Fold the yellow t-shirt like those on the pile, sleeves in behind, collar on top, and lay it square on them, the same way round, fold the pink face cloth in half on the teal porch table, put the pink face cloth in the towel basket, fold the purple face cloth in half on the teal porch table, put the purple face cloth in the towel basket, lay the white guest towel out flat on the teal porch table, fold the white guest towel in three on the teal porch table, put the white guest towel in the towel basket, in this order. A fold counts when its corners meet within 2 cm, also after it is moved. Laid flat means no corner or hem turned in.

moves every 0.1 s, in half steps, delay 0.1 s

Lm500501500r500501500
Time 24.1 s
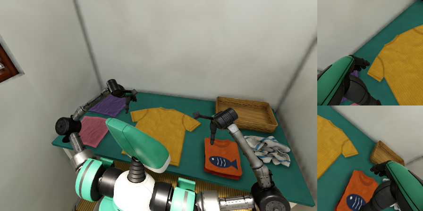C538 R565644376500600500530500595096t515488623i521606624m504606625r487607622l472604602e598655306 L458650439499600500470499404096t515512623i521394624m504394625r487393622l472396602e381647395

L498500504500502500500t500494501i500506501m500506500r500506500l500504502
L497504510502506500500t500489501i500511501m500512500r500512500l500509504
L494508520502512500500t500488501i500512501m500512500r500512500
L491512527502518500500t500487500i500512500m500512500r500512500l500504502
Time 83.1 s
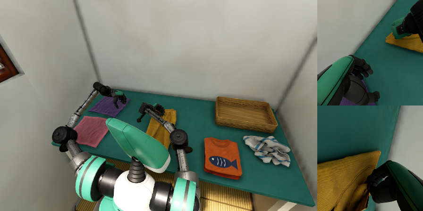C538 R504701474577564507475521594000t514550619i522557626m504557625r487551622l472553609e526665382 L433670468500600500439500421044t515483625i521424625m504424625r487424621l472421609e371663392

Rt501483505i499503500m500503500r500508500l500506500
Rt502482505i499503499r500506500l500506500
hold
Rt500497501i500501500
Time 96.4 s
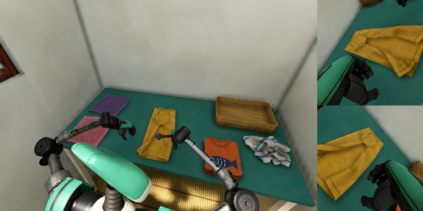C538 R523681390500600500496500600040t515520624i521574625m504574625r487575622l473577610e578666308 L454685406494600498424494435033t515477624i521429626m504429626r487428621l472426609e360663373

R517500493500494500500 L507508491500530504500
R517500491500494500500 L505508490497530506500e506502505
R517498491500494500500 L505510492497532506500e508498505
R515498493500494500500 L505510492497532506500
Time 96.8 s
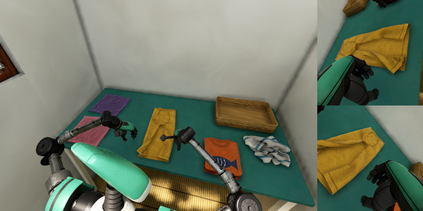C538 R526681388500600500491500600040t515520624i521574625m504574625r487575622l473577610e579667304 L455687405490599499411490455033t515477624i521429626m504429626r487428621l472426609e361663374

R514500495500494500500 L505510492498530504500
R514498495500494500500 L505508492498530504500
R513500493500494500500 L505506492498530504500
R513500493500494500500 L505508492497530506500
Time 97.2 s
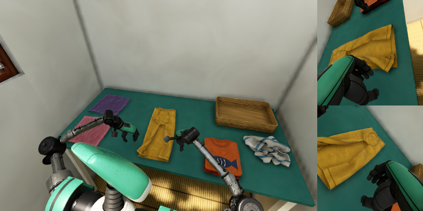C538 R530681387500600500486500599040t515520624i521574625m504574625r487575622l473577610e580668302 L456689403486599500403486480033t515477624i521429626m504429626r487428621l472426609e363664375

R511498495500492500500 L505508494497530506500
R510498497500494502500 L505508494497532506500
R510500497500494502500 L503508494498532504500
R508500497500494500500 L504508496498530504500
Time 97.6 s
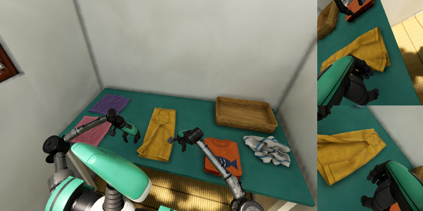C538 R532681387499600500482500598040t515520624i521574625m504574625r487575622l473577610e581669300 L457690402483598502401483500033t515477624i521429626m504429626r487428621l472426609e366666378

R506498497500494500500 L502508496497530506500e517498510
R508498497500494500500 L504510496497528506500
R512500495 L508518497500522504500
R517500493500498500500 L511528495500512502500
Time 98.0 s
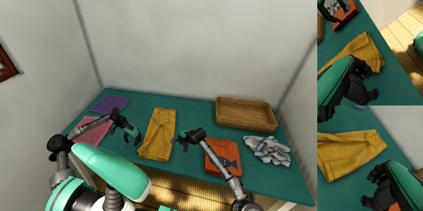C538 R534681386500600500478500598040t515520624i521574625m504574625r487575622l473577610e581669298 L458693401480598504404479520033t515477624i521429626m504429626r487428621l472426609e370666380

R517500493 L511532495500504500500
R512498495 L510530497
R506498497 L506524497
L504516498
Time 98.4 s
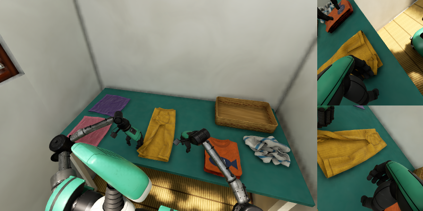C538 R537681385500600500478500597040t515520624i521574625m504574625r487575622l473577610e582670296 L460700401480598505405479522033t515477624i521429626m504429626r487428621l472426609e371669381

L500508500
hold
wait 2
L500502498
L502508498
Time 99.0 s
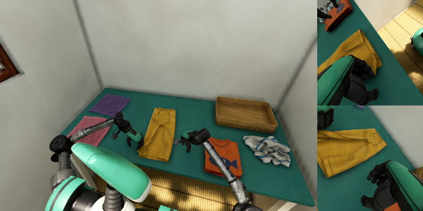C538 R537681385500600500478500598040t515520624i521574625m504574625r487575622l473577610e582670296 L460701401480598505405479522033t515477624i521429626m504429626r487428621l472426609e370669381

L504512498
L508514497
L515508493
L521502490
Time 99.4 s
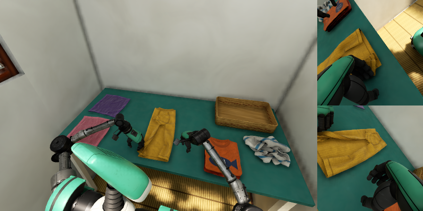C538 R537681385500600499478500598040t515520624i521574625m504574625r487575622l473577610e582670296 L462704400480598504405479522033t515477624i521429626m504429626r487428621l472426609e372670381

L525498488e519492508
L527498486e521492508
L525498488e521494508
L525500488e521496508
